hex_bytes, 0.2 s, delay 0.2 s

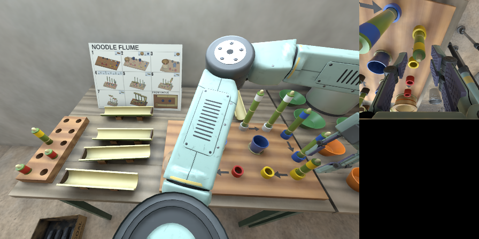R 396 380 190, -22 97 -2, 14 1 -99, 40. Base. Head -8 48. Camera 519, 0 74 67, 100 0 0

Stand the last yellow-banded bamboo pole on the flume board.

63B7AB7A2800825804A41800800800800800
